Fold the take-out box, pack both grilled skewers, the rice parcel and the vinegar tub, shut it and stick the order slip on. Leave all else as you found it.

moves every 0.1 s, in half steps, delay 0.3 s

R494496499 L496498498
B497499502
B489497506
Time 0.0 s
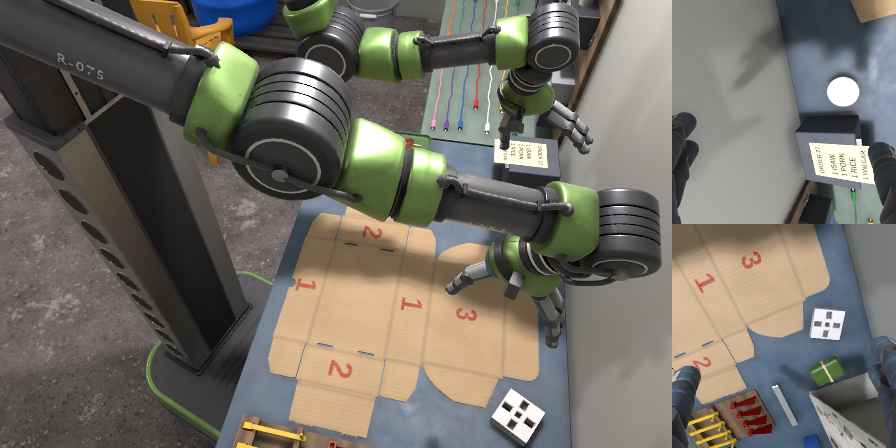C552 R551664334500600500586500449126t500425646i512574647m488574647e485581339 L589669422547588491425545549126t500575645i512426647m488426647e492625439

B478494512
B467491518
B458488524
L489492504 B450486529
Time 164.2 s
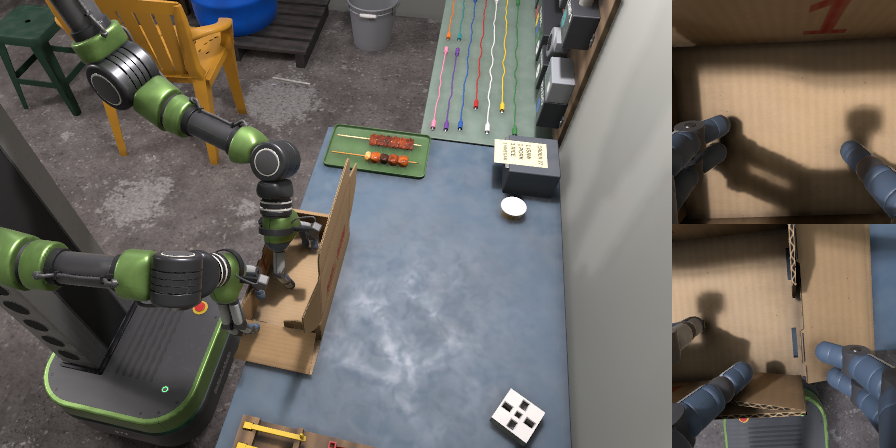C552 R452714364526597497478503403052t500467645i512532646m488540647e349652361 L472722395523597495464503407086t500553644i512451647m488448646e392647455

Ri500502500
Rm500498500
Rt500498500
Ri500501500
R507500490
R524500467501500498500i500501500
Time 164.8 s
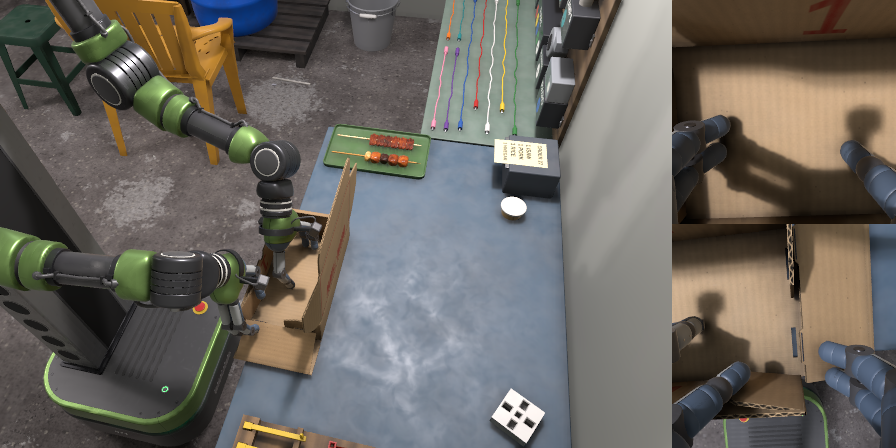C552 R452714364526597497478503403055t500465645i512535646m488539647e349652361 L472722395523597495464503407086t500553644i512451647m488448646e392647455

R529500441502500496500m500499500
R519502419502498495500
R507502411503498493500t500503500i500497500
R502502413504498491500t500504500
R520500426504498491500t500499500i500501500
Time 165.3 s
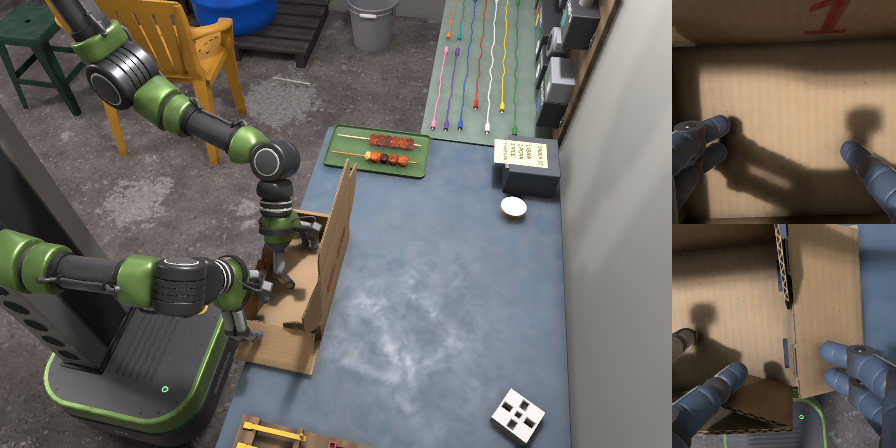C552 R455714359527596498478504403057t500463645i512535646m488538647e352651360 L472722395523597495464503407086t500553644i512451647m488448646e392647455

R550500441503498493500t500497500i500503500m500499500
R568500465499500493500
R567500493496500489500
R546504525492502483500
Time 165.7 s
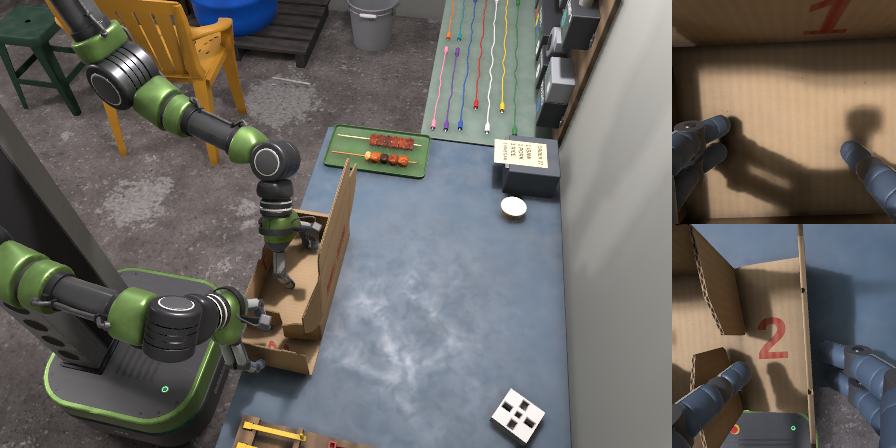C552 R456714345531595501479507402053t500466645i512534646m488538647e355651357 L472722395523597495464503407086t500553644i512451647m488448646e392647455

R520504557486502476500
R512506576486504472500
R523506580485504469500t500499501
R541506571490502474500
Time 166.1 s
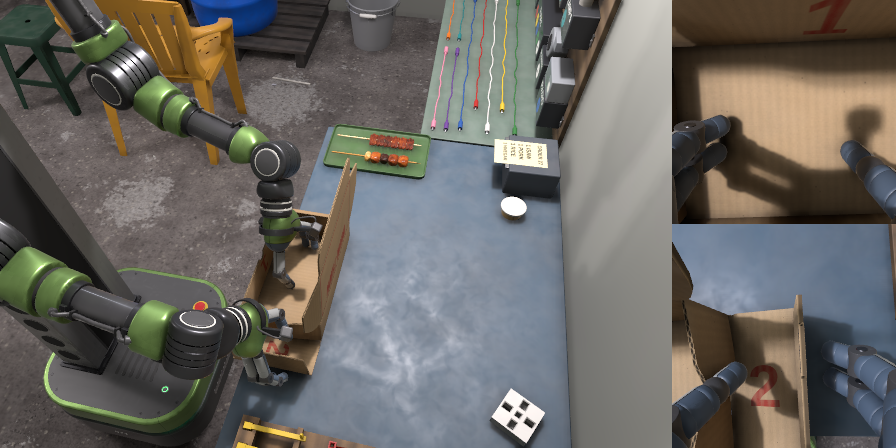C552 R467714342537593500480508402058t500463645i512537646m488538647e363649354 L472722395523597495464503407086t500553644i512451647m488448646e392647455

R555504553494500480500m500495500
R553502534m500492499
R536502518t500499500m500491499
R516502509501500498500m500492500
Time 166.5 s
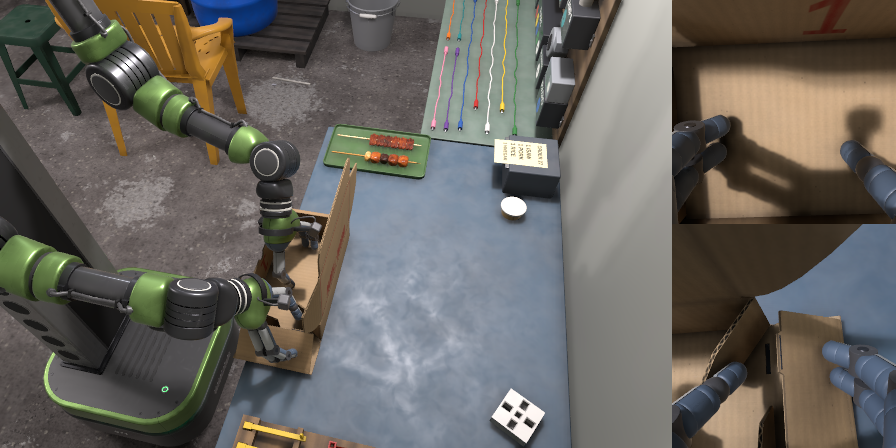C552 R472715355552585491478502402061t500462646i512537646m488543647e358650359 L472722395523597495464503407086t500552644i512451647m488448646e392647455

Rm500493500
Rt500499500
hold
Rm500497500
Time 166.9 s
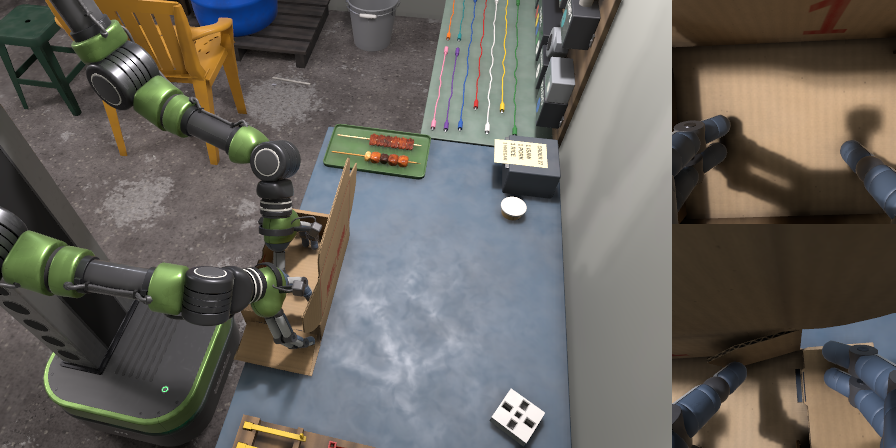C552 R478715358555583490479502402058t500462646i512537646m488537646e361650359 L472722395523597495464503407086t500553644i512451647m488448646e392647455

hold
Rm500498500
hold
Rm500499500
Rt500499499
R496500498
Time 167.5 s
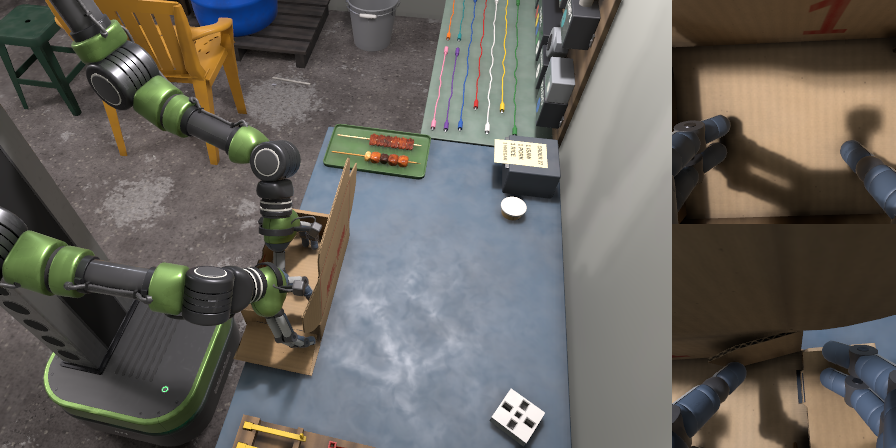C552 R478715358555583490479503402058t500462646i512537646m488535646e361650359 L472722395523597495464503407086t500553644i512451647m488448646e392647455

R474500489501500503500m500500501
R452500476503500508500
R442498452506500516500m500501500
R447496432511498525500t500501501m500501500
R464492418513498530500 L487524510
R471492419513498530500m500501500 L487518510
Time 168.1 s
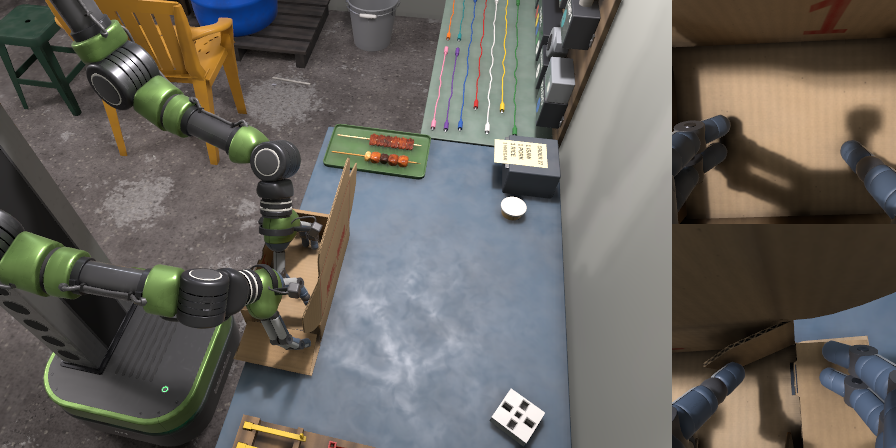C552 R475715356554584491479503402059t500461645i512537646m488535647e358650359 L472722395523597495464503407086t500553644i512451647m488448646e392647455

R447492443510504522500 L487514510
R415494475504510511500 L485510509
R384496505502516501500 L483508510
R375498521500522496500 L481510509
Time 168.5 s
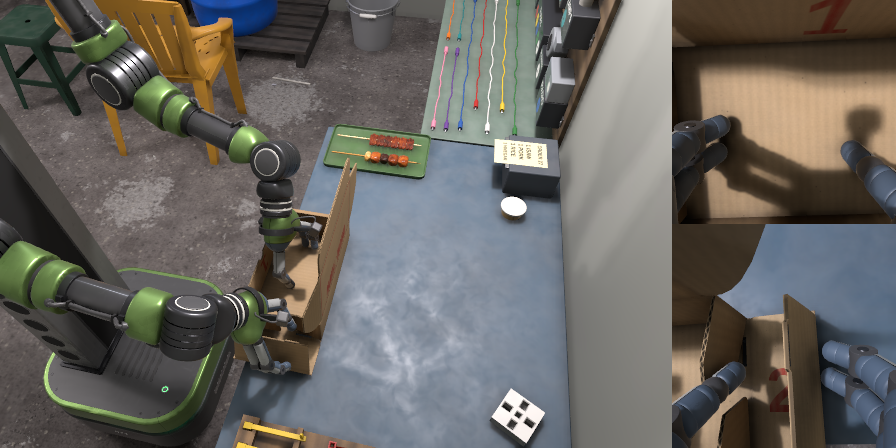C552 R467715344541591497479506402058t500462646i512537646m488536647e360650356 L472722395523597495464504407086t500553644i512451647m488449646e392647455

R375506525502530490500 L481510509
R384514525504536486500 L483510508
R397520520506538483500 L483510508
R414522516506536483500 L486510507
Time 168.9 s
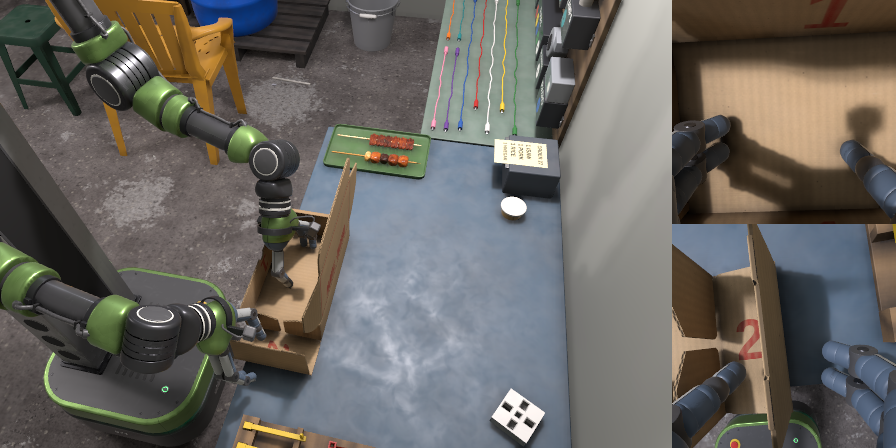C552 R448714343538593496470508405058t500462646i512537646m488536647e339652363 L470722396523597495464504407084t500552645i512451647m488450647e390648456

R443516510503524488500 L487510505t500499501i500499500m500499500
hold
R491502500501504498500 L494516504
L496520505
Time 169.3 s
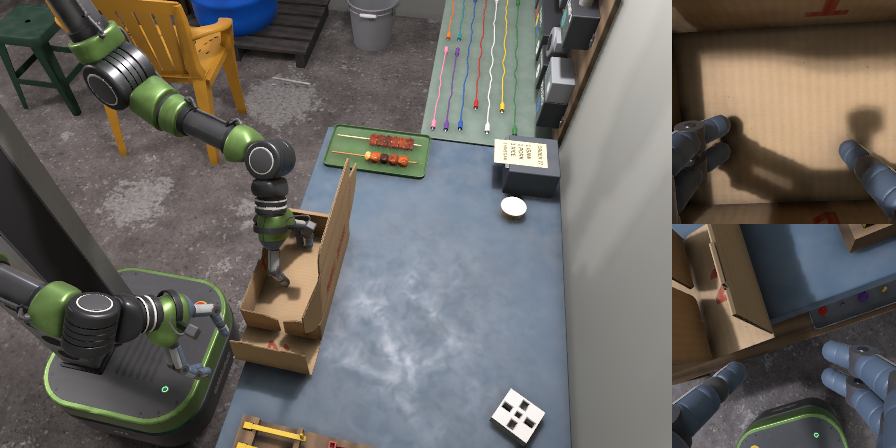C552 R433717346544589491453514413058t500462646i512537646m488536647e323650370 L469722396523597495464504407083t500552645i512451647m488451647e389648457

L496526505
L496530505
L496532505
hold
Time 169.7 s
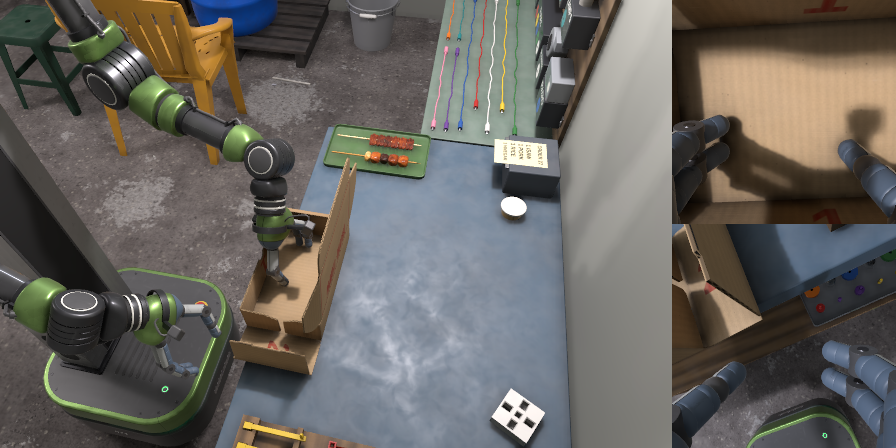C552 R429718346546588489449516416058t500462646i512537646m488536647e319649372 L469722396522597495463503407083t500551645i512450647m488450647e389648457

hold
Lm500501501
hold
Lt500501502
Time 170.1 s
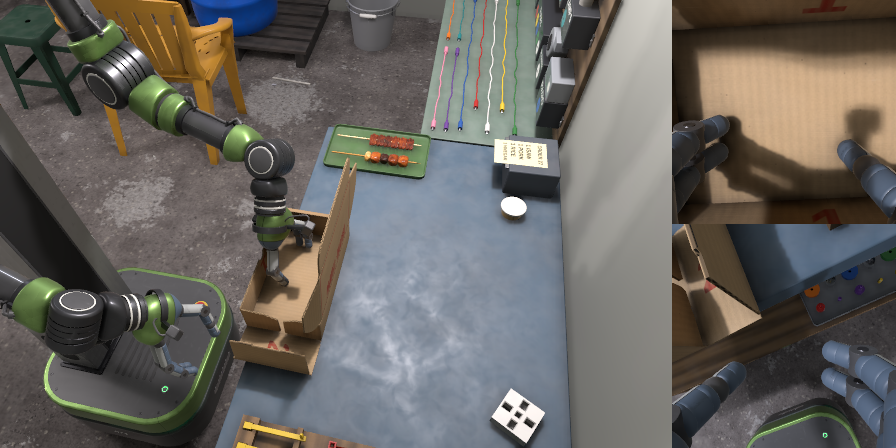C552 R428718346546588489449516415058t500462646i512537646m488536647e319649372 L468722396522597494463503407083t500550645i512450647m488449646e390648456

Lm500502501
hold
R507502499 Lt500502501
hold
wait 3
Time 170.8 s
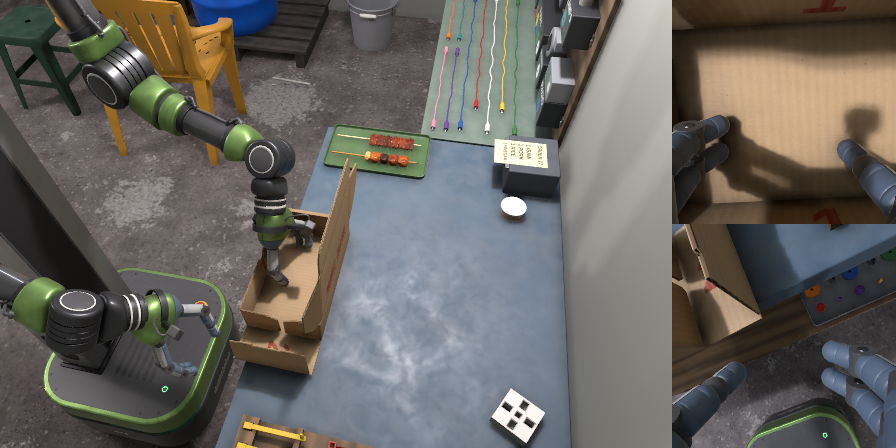C552 R429718346546588489449516415058t500462646i512537646m488536647e319649372 L469722396522597494463503407083t500551646i512450647m488450646e390648456

R506530496506504487500t500505500i500495501m500495500
R511558490511506476500
R515584485516510465500t500505500i500495500m500495500 Lt500502501
R523588482515510461500t500502500i500499500m500499500 Lm500502502
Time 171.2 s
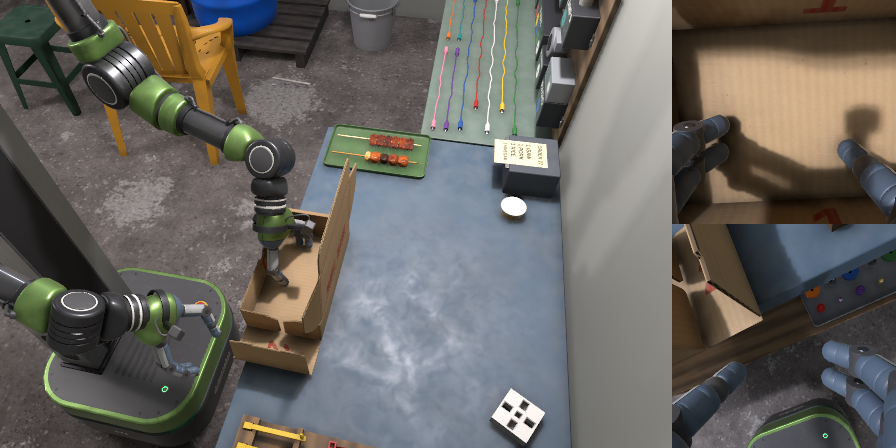C552 R429718346546588489449516416058t500462646i512537646m488536647e320649372 L469722396522597494463503407083t500551646i512450647m488450646e390648456

R536572479514508463500t500507499i500495499m500494499
R548546476512504468500t500502500i500498500m500498500
R547514477508502477500t500506499i500495499m500495499
R538488484505500485500t500499500i500499500m500501500
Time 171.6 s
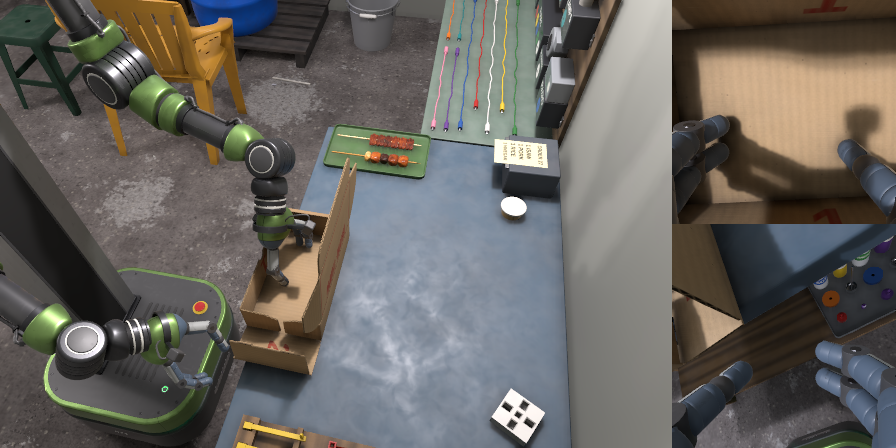C552 R432730344562578494450533420049t500467646i512532647m488532647e324650372 L469722396522597494463503407083t500551646i512450647m488450646e390648456

R526466492505494494500 Lm500502501
R520452496504488502500i500501500
R524448495499478508500t500497500
R531448494492470514500i500501500
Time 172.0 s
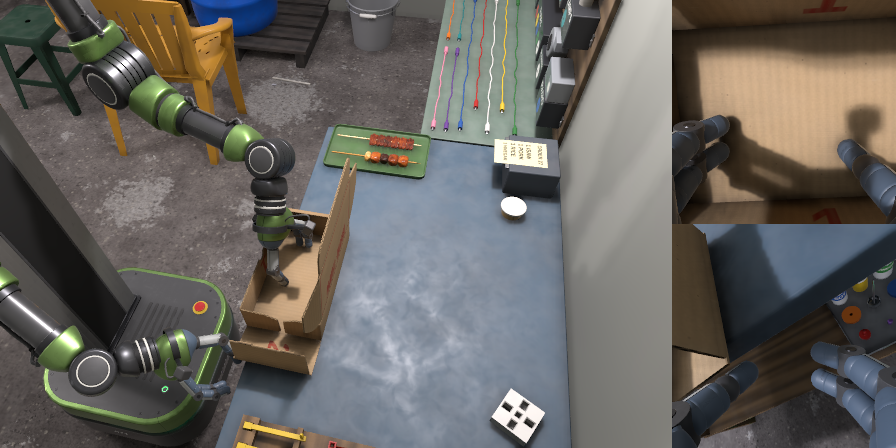C552 R439732341572569498455544422041t500471645i512529646m488529646e333652367 L469722396522597495463503407083t500551646i512450647m488450647e390648456

R539450496490462517500 Lm500502500
R543456497489458519500t500497501
R548458500492458518500t500497501 Lt500503500
R558458497493458515500t500497501i500495500
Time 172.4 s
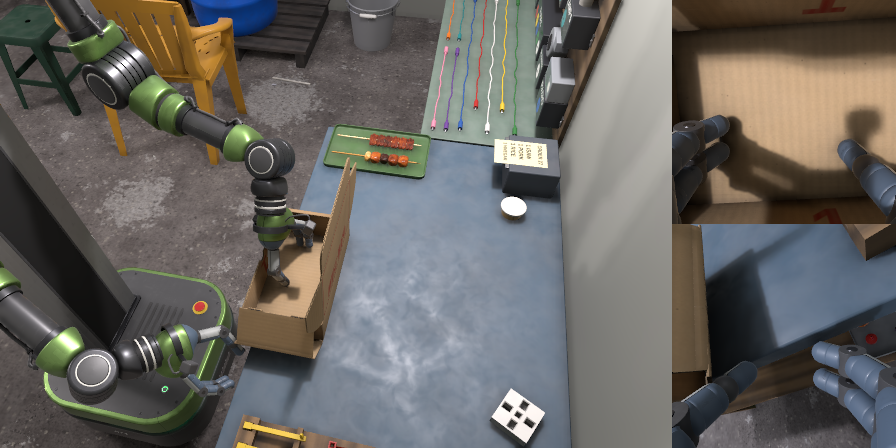C552 R442724342567574507466540415043t500470645i512531646m488530646e335652366 L469722396523597495464503407083t500551646i512450647m488450647e390648456

R552468497496468509500i500494500
R521492503t500497500
R505498502500494504500i500499500
hold
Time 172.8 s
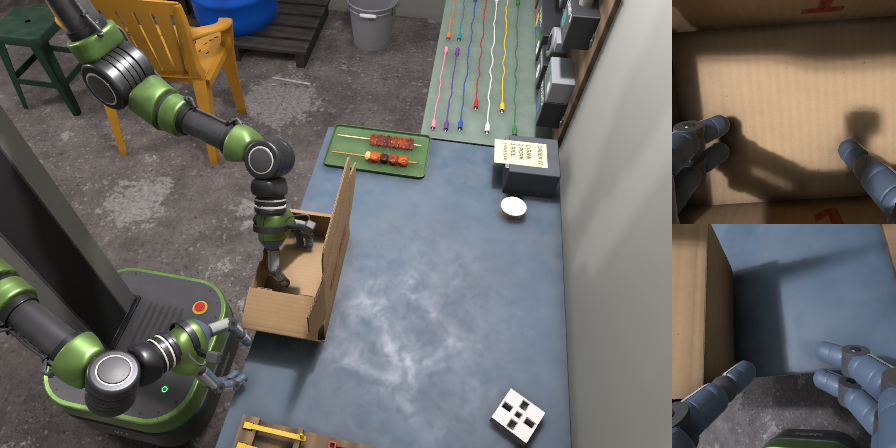C552 R449718342558579518481535408045t500469646i512531646m488530646e343652361 L469722396523597494464503407084t500552645i512450647m488450646e390648456

hold
Lt500501501
R509498504502494501500t500499500
R522492510505484504500 Lm500502502
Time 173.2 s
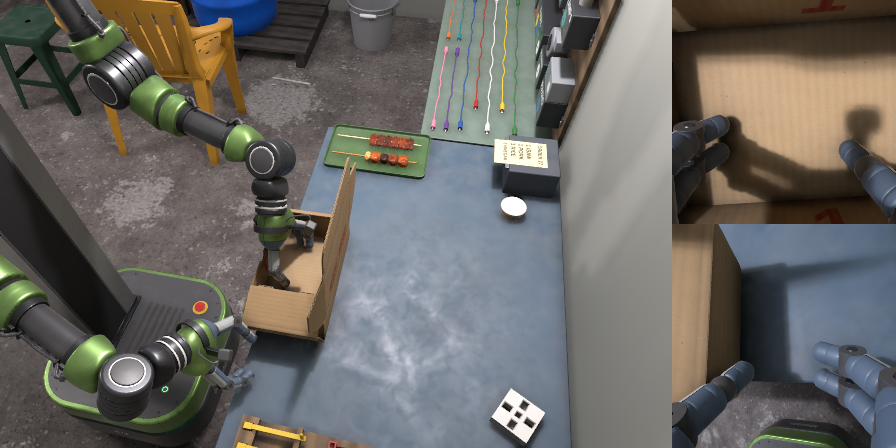C552 R450717342555581521484534407045t500468646i512530646m488530646e347652358 L469722396523597494464503407084t500552645i512450647m488450646e390648456

R535488516509474504500
R541484521513470506500
R539478522518472504500t500499500
R532470521522478501500 L490532507m500502501
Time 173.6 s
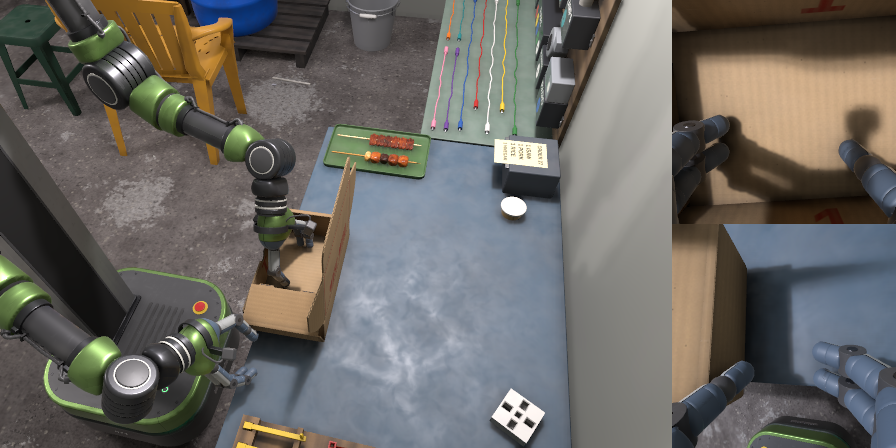C552 R451716343553581525489536407045t500468645i512530646m488530646e349651357 L469722396523597494464503407084t500551645i512450647m488450646e390648456

R528468521522484501500
R525470527517490501500t500499500
R526478536t500499501 Lt500501502
R527484543501500503500
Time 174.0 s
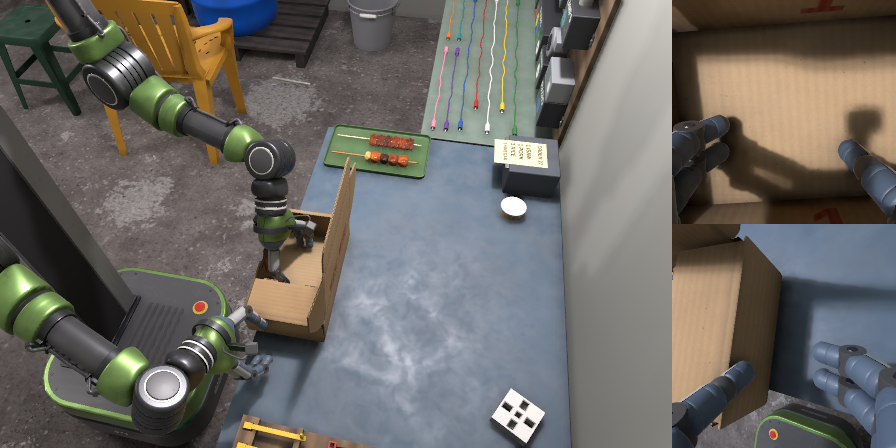C552 R458712348547578542503546411045t500469645i512530646m488530646e362649350 L469722396523597495464503407084t500551645i512450647m488450647e390648456

R528490550493504506500
R529494552486506507500t500489503 Lt500503501
R523498541486508507500t500495500
R514498524t500498500
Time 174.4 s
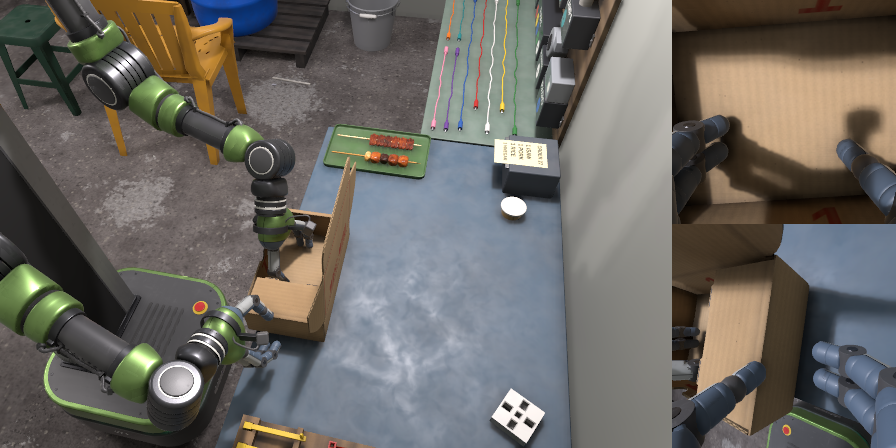C552 R461708352545577546505549413040t500473645i512530646m488530646e365648349 L469722396523597494464503407083t500550646i512450647m488449647e390648456

Rt500501499
Lt500501500
Rt500504499i500498500m500498500
Rt500506499i500495499m500495499
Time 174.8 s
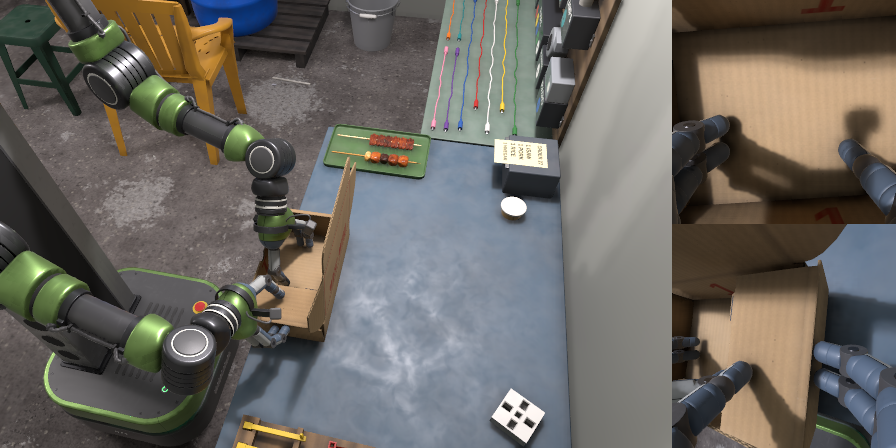C552 R465708359543581539499543410047t500467646i512531647m488530646e363649353 L469722396523597494464503407084t500551646i512450647m488450647e390648456

Rt500508499i500494499m500494499 Lm500502500
Rt500505499i500495499m500496499
Ri500496500m500496500
R499502502t500501500
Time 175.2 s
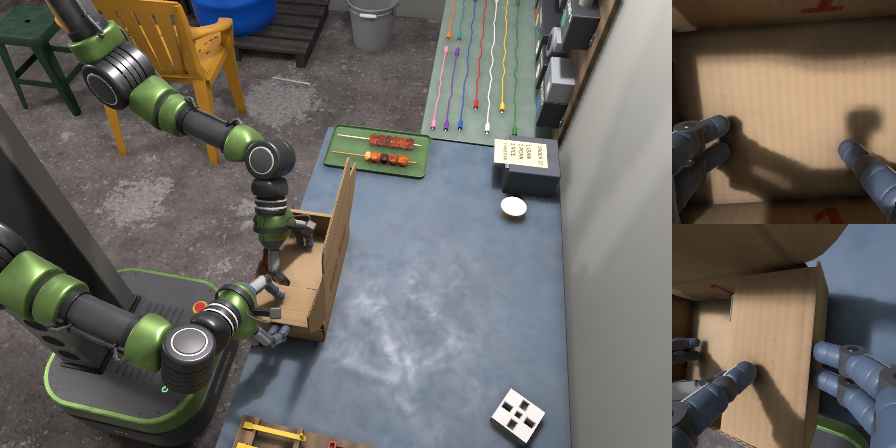C552 R465708359544581539499543410041t500471645i512530646m488529646e363649353 L469722396523597495464503407084t500551645i512450647m488450647e390648456

Rt500499501m500498500
Ri500498500 Lm500502501
Ri500499500
Rt500499500
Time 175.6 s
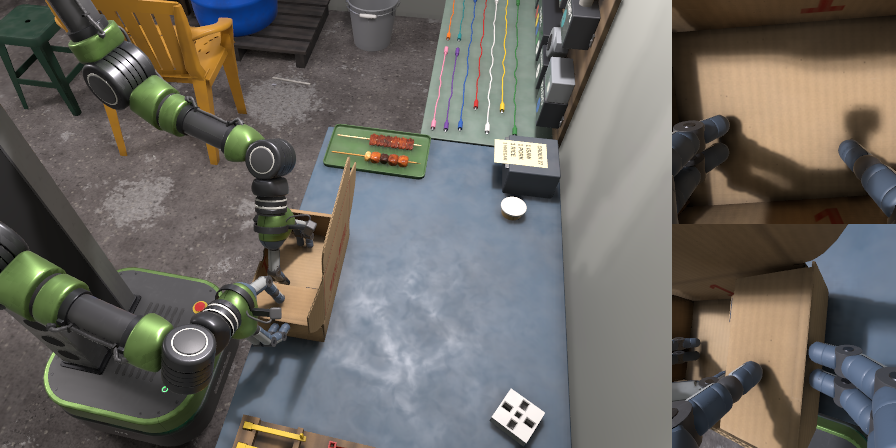C552 R465708359544581539499543410035t500474645i512527646m488526646e363649353 L469722396522597494464503407084t500551645i512450647m488450646e390648456

hold
R499502502497500501500t500499500 Lt500501501m500503502
R502504505485506504500m500499500
R504510511471512511500
R503520512460516515500t500499500
R504528511457518518500
R503540503459518519500m500500501
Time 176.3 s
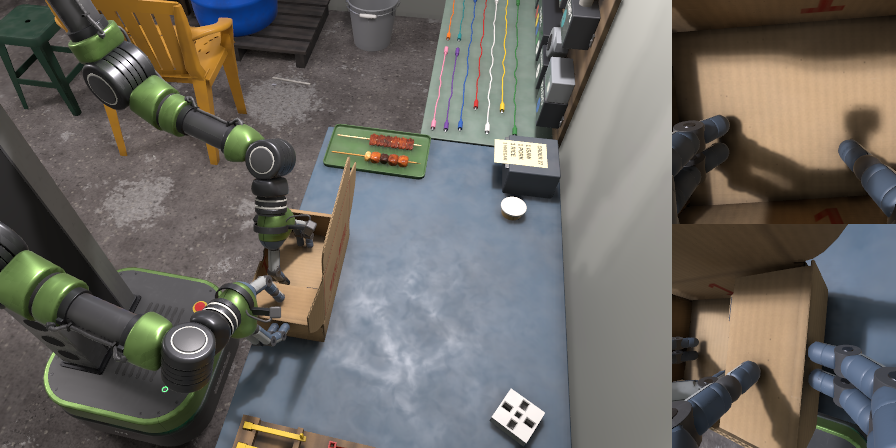C552 R465708359543582537498541409037t500473645i512527647m488526646e363649353 L469722396523597494464503407084t500551645i512450647m488450646e390648456

R503548497465516519500
R502540495476510515500
Rt500497501i500504500m500504500
Rt500497501 Lt500500501m500502501
